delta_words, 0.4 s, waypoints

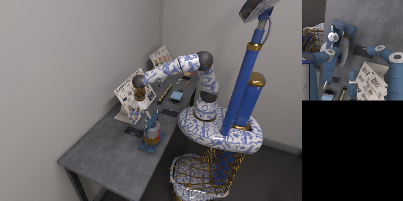R -60 684 775, -1 100 -1, -79 0 61, 65, tips 0 -37 143, 36 21 144, -36 21 144. Base. Camera 902, 0 58 82, 100 0 0

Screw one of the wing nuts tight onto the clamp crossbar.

R right 4 up 10 near 11 ccw 29 close 25t500510489i486492489m514492489 B500500500
